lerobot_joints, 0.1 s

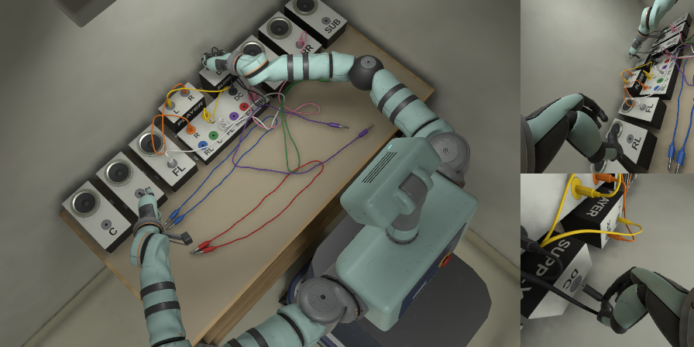R joints 90 38 -70 63 39 -44 5, 801 -128 152, 74 -45 -50, 52 85 0, 0, tips 13 32 91, 16 45 92, 6 37 55. L joints 97 102 -81 113 111 -37 13, 556 315 231, 23 -12 -97, -84 47 -26, 12, tips 14 -22 90, 14 -57 91, 6 -37 62. Torso joints 160. Base. Camera 133 384 1421, 23 -25 -94, -73 -68 0
{"right_j1.pos": 89.5, "right_j2.pos": 37.6, "right_j3.pos": -70.2, "right_j4.pos": 62.6, "right_j5.pos": 38.9, "right_j6.pos": -43.8, "right_j7.pos": 5.4, "right_grip.pos": 0, "right_thumb_x.pos": 12.9, "right_thumb_y.pos": 31.8, "right_thumb_z.pos": 90.7, "right_index_x.pos": 15.6, "right_index_y.pos": 44.7, "right_index_z.pos": 92.0, "right_middle_x.pos": 5.5, "right_middle_y.pos": 36.8, "right_middle_z.pos": 54.6, "left_j1.pos": 96.9, "left_j2.pos": 102.5, "left_j3.pos": -81.5, "left_j4.pos": 112.8, "left_j5.pos": 111.2, "left_j6.pos": -36.8, "left_j7.pos": 12.9, "left_grip.pos": 15, "left_thumb_x.pos": 14.4, "left_thumb_y.pos": -21.9, "left_thumb_z.pos": 90.2, "left_index_x.pos": 14.3, "left_index_y.pos": -56.6, "left_index_z.pos": 91.3, "left_middle_x.pos": 5.5, "left_middle_y.pos": -36.9, "left_middle_z.pos": 61.8, "t1.pos": 159.5, "forward.pos": 0.0, "left.pos": 0.0, "turn_left.pos": 0.0}

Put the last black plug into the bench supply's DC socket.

{"right_j1.pos": 89.9, "right_j2.pos": 36.2, "right_j3.pos": -70.6, "right_j4.pos": 59.2, "right_j5.pos": 39.2, "right_j6.pos": -41.6, "right_j7.pos": 3.7, "right_grip.pos": 0, "right_thumb_x.pos": 15.9, "right_thumb_y.pos": 40.8, "right_thumb_z.pos": 85.7, "right_index_x.pos": 17.6, "right_index_y.pos": 36.7, "right_index_z.pos": 87.0, "right_middle_x.pos": 5.5, "right_middle_y.pos": 37.8, "right_middle_z.pos": 53.4, "left_j1.pos": 96.9, "left_j2.pos": 102.5, "left_j3.pos": -81.5, "left_j4.pos": 112.8, "left_j5.pos": 111.2, "left_j6.pos": -36.8, "left_j7.pos": 12.9, "left_grip.pos": 15, "left_thumb_x.pos": 14.4, "left_thumb_y.pos": -21.4, "left_thumb_z.pos": 90.1, "left_index_x.pos": 14.2, "left_index_y.pos": -56.4, "left_index_z.pos": 91.3, "left_middle_x.pos": 5.5, "left_middle_y.pos": -36.5, "left_middle_z.pos": 61.6, "t1.pos": 159.5, "forward.pos": 0.0, "left.pos": 0.0, "turn_left.pos": 0.0}
